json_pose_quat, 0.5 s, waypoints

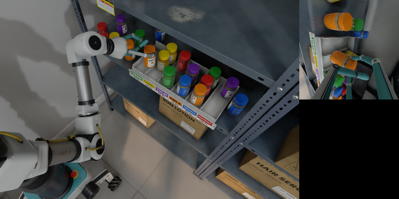R 674 -95 929, 79 -17 -59, 50 -38 78, 65, tips 0 54 154, 15 9 200, -40 22 199. Base. Camera 183 -520 1573, 40 33 -85, 63 -77 0
{"arm": {"position": [0.674, -0.095, 0.929], "rotation": [0.311, 0.762, 0.463, 0.328], "gripper": 0.065, "thumb": [0.000, 0.054, 0.154], "index": [0.015, 0.009, 0.200], "middle": [-0.040, 0.022, 0.199]}, "base": [0.000, 0.000, 0.000]}

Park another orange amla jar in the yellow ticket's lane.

{"arm": {"position": [0.675, -0.135, 0.910], "rotation": [0.393, 0.858, 0.236, 0.230], "gripper": 0.050, "index": [0.002, 0.009, 0.197], "middle": [-0.026, 0.018, 0.198]}}
